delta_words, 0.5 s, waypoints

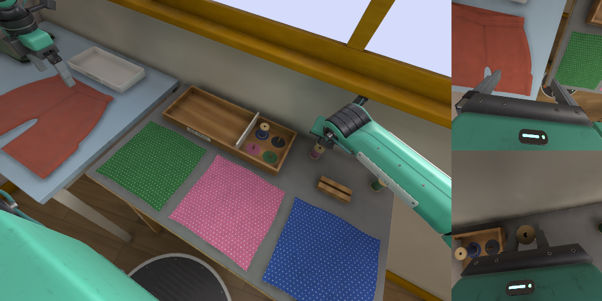R 353 517 413, 27 84 47, 86 0 -50, 32. L -454 391 502, 0 100 0, 86 0 -51, 110. Base. Camera 609, 5 83 56, 100 -6 0

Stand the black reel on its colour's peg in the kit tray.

R left 119 down 12 away 40 tipaway 0 close 32 L right 0 tipaway 0 B500500500
